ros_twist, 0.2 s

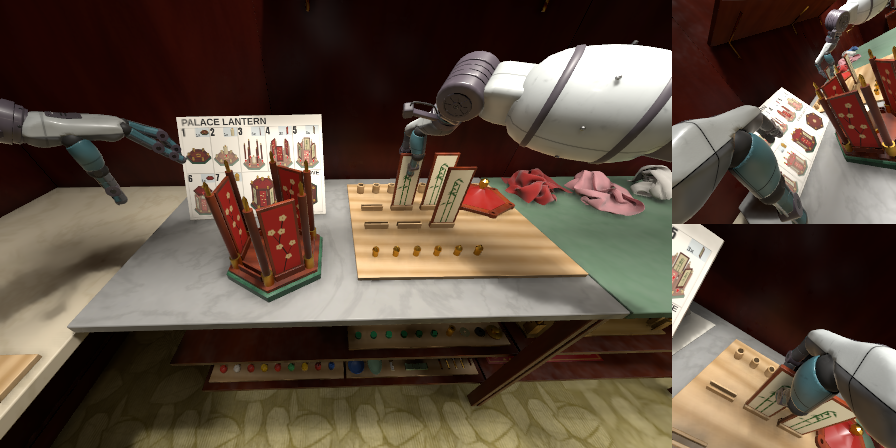R 857 -226 156, 7 1 -100, 100 -1 7, 3, tips 21 46 152, 34 69 154, 9 69 154. L 725 395 206, 25 -24 -94, -66 66 -35, 119, tips 22 14 152, 30 -130 154, 6 -130 154. Base. Head -1 39. Camera 267 -2 430, 78 -2 -63, -2 -100 0

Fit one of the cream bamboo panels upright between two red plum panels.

right_twist: {linear: {x: -0.002, y: 0.000, z: 0.074}, angular: {x: 0.00, y: 0.00, z: 0.00}}
right_gripper: {position: 0.000}
right_thumb: {thumb_x: 0.000, thumb_y: 0.000, thumb_z: 0.000}
right_index: {index_x: 0.000, index_y: 0.000, index_z: 0.000}
right_middle: {middle_x: 0.000, middle_y: 0.000, middle_z: 0.000}
left_twist: {linear: {x: 0.000, y: 0.000, z: 0.000}, angular: {x: 0.00, y: 0.00, z: 0.00}}
left_gripper: {position: 0.119}
left_thumb: {thumb_x: 0.000, thumb_y: 0.000, thumb_z: 0.000}
left_index: {index_x: 0.000, index_y: 0.000, index_z: 0.000}
left_middle: {middle_x: 0.000, middle_y: 0.000, middle_z: 0.000}
cmd_vel: {linear: {x: 0.000, y: 0.000}, angular: {z: 0.00}}
head: {pan: 0.00, tilt: 0.00}
